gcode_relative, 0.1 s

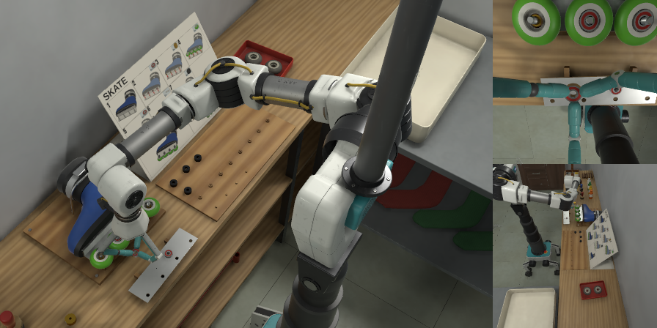R 420 167 84, 0 0 -100, -51 -86 0, 14, tips 0 -14 166, 11 7 166, -12 6 166. Base. Camera -178 689 1487, 30 -52 -80, -84 -55 4

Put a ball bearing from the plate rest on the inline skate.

G91 G1 X18.5 Y10.1 Z-0.3 A0.0 B0.0 C0.0 S0.0
